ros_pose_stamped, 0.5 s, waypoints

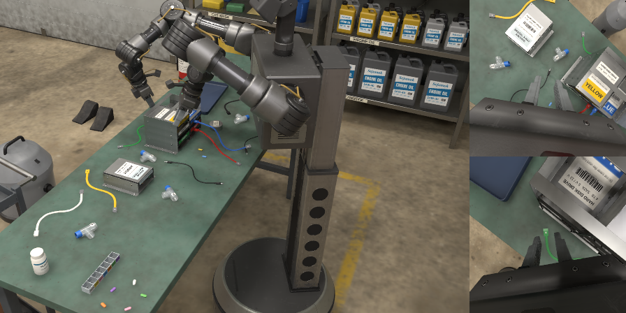R 519 -344 92, -35 -10 -93, -37 93 4, 27. L 412 -37 204, 43 -1 -90, -2 -100 0, 27. Base. Camera 372 1538 1142, -9 -81 -57, -100 9 3
right_pose: {position: {x: 0.5192, y: -0.3444, z: 0.0923}, orientation: {x: 0.189, y: -0.965, z: 0.017, w: 0.182}}
right_gripper: {position: 0.0270}
left_pose: {position: {x: 0.4118, y: -0.0375, z: 0.2041}, orientation: {x: 0.976, y: -0.010, z: 0.219, w: 0.003}}
left_gripper: {position: 0.0269}
base: {forward: 0.0000, left: 0.0000, turn_left: 0.000}

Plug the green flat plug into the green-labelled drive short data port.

right_pose: {position: {x: 0.5193, y: -0.3522, z: 0.0144}, orientation: {x: 0.122, y: -0.973, z: 0.025, w: 0.195}}
left_pose: {position: {x: 0.4117, y: -0.0373, z: 0.2041}, orientation: {x: 0.976, y: -0.010, z: 0.218, w: 0.003}}
